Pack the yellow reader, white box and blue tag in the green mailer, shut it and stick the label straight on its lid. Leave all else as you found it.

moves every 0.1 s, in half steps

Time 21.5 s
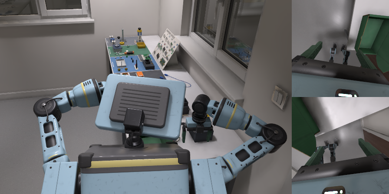C530 R566696486500600500600500506110e630655446 L467684507500600500600500506110e399643474

R500500500500500500460
R495504512500494500460
R491510530503486501460
R483518553505476503466
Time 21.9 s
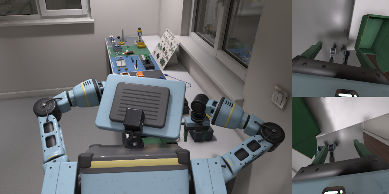C530 R564697491500600501599500513074e628655448 L467684507500600500600500506110e399643474

R477524574508466504500
R473530588509458503500
R471532595510454505500e467500548
R468532600510454505500
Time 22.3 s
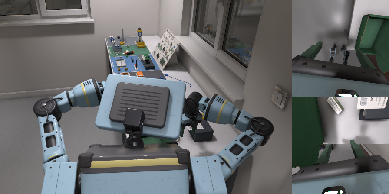C530 R559704510495600506590502543062e622656458 L467684507500600500600500506110e399643474

R468532600512454505500
R468534598513452507500
R469532596511454507500
R474528584510460505500e459512542
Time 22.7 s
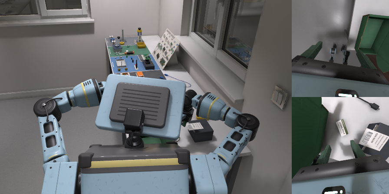C530 R552711531488599510570502571062e614659469 L467684507500600500600500506110e399643474

R478522565509468503500
R487526540505480503500
R495536516503492501500
R499530504
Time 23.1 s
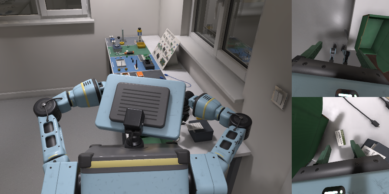C530 R550717538485598511560500580062e608662474 L467684507500600500600500506110e399643474

R500514500
hold
hold
R500504500
R498528501
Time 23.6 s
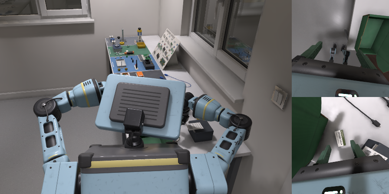C530 R550718538485598512561500579062e609663474 L467684507500600500600500506110e399643474

R495556504
R493568504e495526506
R493564504e494520506
R493550504
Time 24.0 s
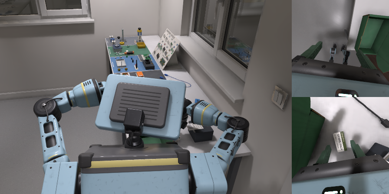C530 R549730539485598511561500580062e607668476 L467684507500600500600500506110e399643474

R495538504
R497524503
R499514503
R498504501
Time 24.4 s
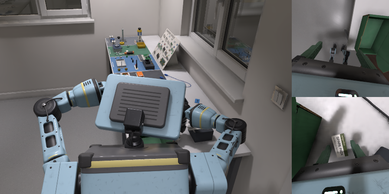C530 R548737539485598511561500579062e606671476 L467684507500600500600500506110e399643474

hold
R500500500500500500470
hold
R500500500
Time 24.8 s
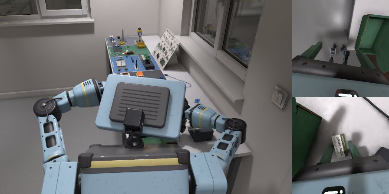C530 R548737539485598512561500579048e606671477 L467684507500600500600500506110e399643474

hold
hold
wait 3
R500480500 L480506508503498501467
R502460499 L456514520504494501500
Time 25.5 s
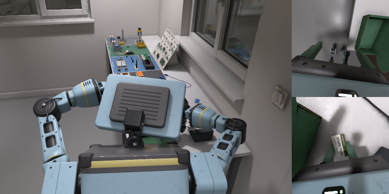C530 R548737539485598511561500579035e606670476 L466684507500600500600500507110e398643474

R508442498503506503500 L432520531504492501500
R517436493504514505500e523472480 L414526541507490502500
R528426489508526506500e534466468 L402528547509488503500
R535418483511534507500e543468457 L395532552509486503500
